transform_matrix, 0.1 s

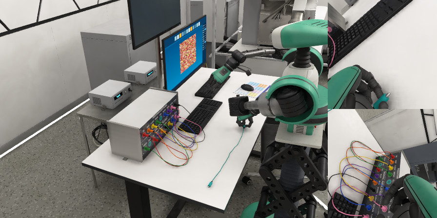R 444 -135 285, 46 -15 -87, 30 95 -1, 8, tips 18 31 106, 18 64 108, 7 44 74, -10 40 66, -21 39 60. L 282 -231 6, -6 -1 -100, -100 3 6, 0, tips 19 -36 106, 19 -57 107, 6 -45 63, -10 -43 56, -22 -42 50. Base. Camera -33 1376 1031, 41 -77 -48, -89 -44 -6
right matrix: -0.836 0.296 0.463 0.444 0.253 0.955 -0.154 -0.135 -0.487 -0.012 -0.873 0.285; gripper: 0.008; thumb: 0.018 0.031 0.106; index: 0.018 0.064 0.108; middle: 0.007 0.044 0.074; ring: -0.010 0.040 0.066; little: -0.021 0.039 0.060
left matrix: -0.025 -0.998 -0.059 0.282 -1.000 0.026 -0.010 -0.231 0.012 0.058 -0.998 0.006; gripper: 0.000; thumb: 0.019 -0.036 0.106; index: 0.019 -0.057 0.107; middle: 0.006 -0.045 0.063; ring: -0.010 -0.043 0.056; little: -0.022 -0.042 0.050
base: 0.000 0.000 0.000

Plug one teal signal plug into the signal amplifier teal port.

right matrix: -0.836 0.297 0.462 0.444 0.254 0.955 -0.154 -0.135 -0.487 -0.011 -0.873 0.285; gripper: 0.009; little: -0.022 0.039 0.060
left matrix: -0.026 -0.998 -0.050 0.282 -1.000 0.027 -0.013 -0.231 0.014 0.050 -0.999 0.005; thumb: 0.018 -0.050 0.098; index: 0.023 -0.040 0.094; middle: 0.006 -0.046 0.061; ring: -0.010 -0.044 0.054; little: -0.022 -0.043 0.049
